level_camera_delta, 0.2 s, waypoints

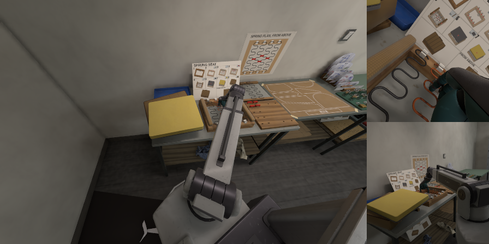R 286 640 679, 1 99 -14, -12 14 98, 51, tips 15 0 122, 15 95 121, 6 36 86, -9 31 78, -18 33 70. Base. Camera 1509, 0 76 65, 100 0 0

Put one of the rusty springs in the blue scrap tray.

R500509499500500500501t500502500i500507499m500500499r500500499l500500500 B500500500
